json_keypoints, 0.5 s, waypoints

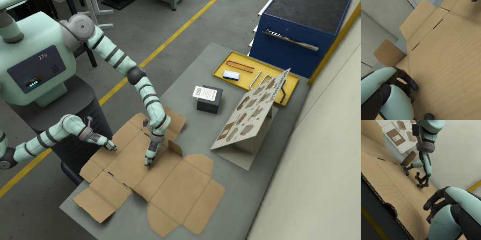R 369 9 844, 34 9 -94, 91 23 35, 30, tips 13 10 91, 13 69 91, 5 36 63. L 541 103 822, 1 1 -100, -33 94 1, 30, tips 13 -11 90, 13 -69 91, 5 -37 62. Base. Camera 926 -173 1773, -36 45 -81, 77 64 1
{"right": {"points": [328.4, -1.7, 956.1, 346.5, 3.1, 834.9, 392.2, 14.9, 852.6], "thumb": [13.4, 9.7, 90.9], "index": [12.9, 69.1, 91.0], "middle": [5.4, 36.2, 62.5]}, "left": {"points": [539.9, 102.4, 942.4, 532.4, 126.7, 822.6, 548.8, 80.0, 822.3], "thumb": [13.4, -10.6, 90.5], "index": [12.8, -68.7, 91.1], "middle": [5.4, -36.8, 62.4]}, "base": [0.0, 0.0, 0.000]}

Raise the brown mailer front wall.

{"right": {"points": [382.5, 6.2, 996.7, 383.3, 6.2, 874.1, 430.5, 18.0, 884.6], "thumb": [13.2, 10.3, 90.3], "index": [12.6, 68.6, 91.5], "middle": [5.4, 36.2, 62.6]}, "left": {"points": [539.4, 103.4, 934.6, 531.3, 127.4, 814.5, 548.9, 79.6, 814.6], "thumb": [12.9, -10.1, 90.5], "index": [12.9, -69.6, 91.1], "middle": [5.3, -37.1, 62.8]}, "base": [0.1, 0.0, 0.000]}
